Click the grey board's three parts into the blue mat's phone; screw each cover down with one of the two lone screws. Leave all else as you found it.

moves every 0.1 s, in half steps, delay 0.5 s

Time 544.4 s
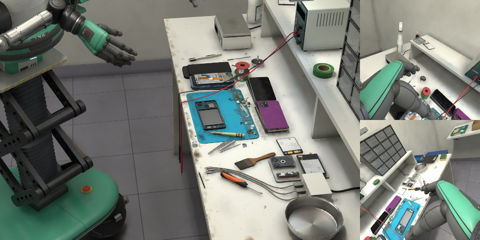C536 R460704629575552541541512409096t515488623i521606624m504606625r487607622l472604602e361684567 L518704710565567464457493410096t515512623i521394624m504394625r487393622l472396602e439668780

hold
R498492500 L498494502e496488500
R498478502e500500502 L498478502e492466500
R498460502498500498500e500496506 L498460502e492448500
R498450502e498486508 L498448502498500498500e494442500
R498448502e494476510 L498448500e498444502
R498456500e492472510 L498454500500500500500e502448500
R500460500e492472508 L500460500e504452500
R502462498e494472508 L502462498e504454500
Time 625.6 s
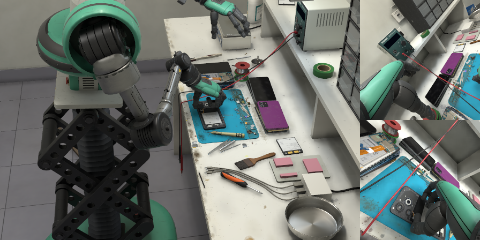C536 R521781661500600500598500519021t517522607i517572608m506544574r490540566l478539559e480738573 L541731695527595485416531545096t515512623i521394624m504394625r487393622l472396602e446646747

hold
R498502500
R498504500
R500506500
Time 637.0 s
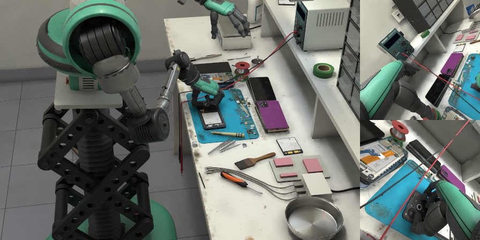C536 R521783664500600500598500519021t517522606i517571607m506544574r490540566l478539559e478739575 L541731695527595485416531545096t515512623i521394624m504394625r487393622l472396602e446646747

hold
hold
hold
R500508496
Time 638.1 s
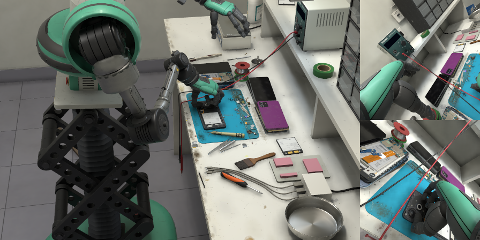C536 R521783664502600501598498520020t516523606i517572607m506544574r490540566l478539559e478739575 L541731695527595485416531545096t515512623i521394624m504394625r487393622l472396602e446646747

Rt500498501
R498510496
hold
Ri499501502
hold
Rt500499502
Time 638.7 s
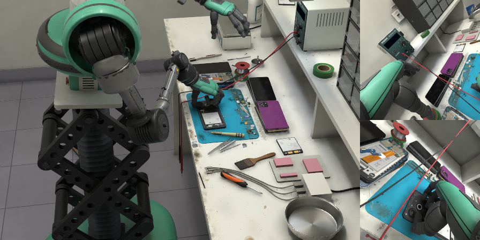C536 R521783664502600501598498520021t517522606i517572607m506544574r490540566l478539559e477739575 L541731695527595485416531545096t515512623i521394624m504394625r487393622l472396602e446646747

hold
hold
R498506496
R498504496
R498500496
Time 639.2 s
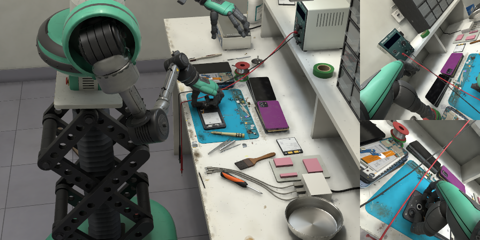C536 R521783664502600501598498520021t517522606i517572608m506544574r490540566l478539559e477739575 L541731695527595485416531545096t515512623i521394624m504394625r487393622l472396602e446646747

R498496496i500501500
R500496498t500498500
Rt500500499i500500499
Ri500499499
Rt500501499
R500498500 L500498500
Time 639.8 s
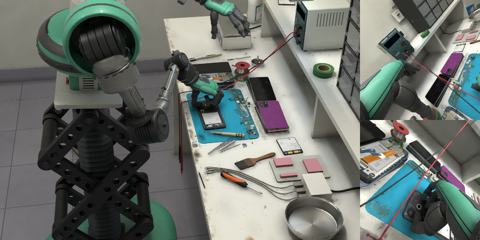C536 R521783664501600501598499520021t517522608i516572609m506544574r490540566l478539559e477739574 L541731695527595485416531545096t515512623i521394624m504394625r487393622l472396602e446646747

R500488500e504486500 L500486500e498490500
R500470500e504466500 L498470500e496476502
R500454500e500452502 L498454500e494462500
R498454498e496450502 L498454500e498458500
R498460500e494452502 L498460498e500462500
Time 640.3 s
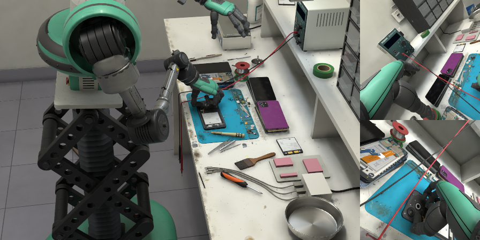C536 R521782664501600501598499520021t517522607i517572608m506544574r490540566l478539559e477739575 L541731695527595485416531545096t515512623i521394624m504394625r487393622l472396602e446646747

R500474500e496462502 L500474500e502474502
hold
hold
hold
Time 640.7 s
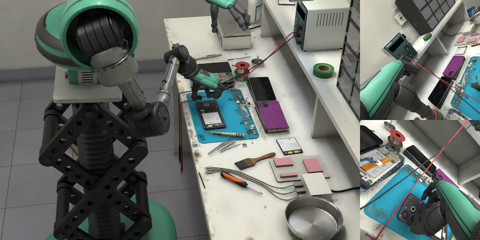C536 R521774664501600501598499519021t517522606i517572608m506544574r490540566l478539559e478731574 L541722695527595485416531545096t515512623i521394624m504394625r487393622l472396602e445638746

hold
L500498498
R500498496500498498500t500503500i500497500
R505498484500488496500t501505500i501495500
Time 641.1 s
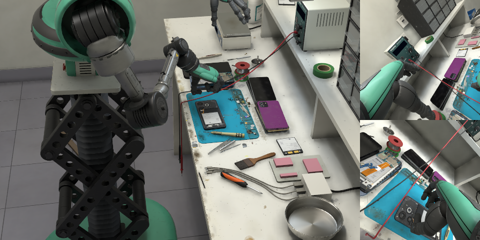C536 R521771664501600500598499520021t517522606i517572608m506544574r490540566l478539559e477726575 L541719696526595485416531545096t515512623i521394624m504394625r487393622l472396602e446635747

R509498470502476492500t500504500
R516500455505462486500t500503500
R521500441505452482500t500499500
R523502431505446480500t500501499i500497499m500500498r500500498l501500498
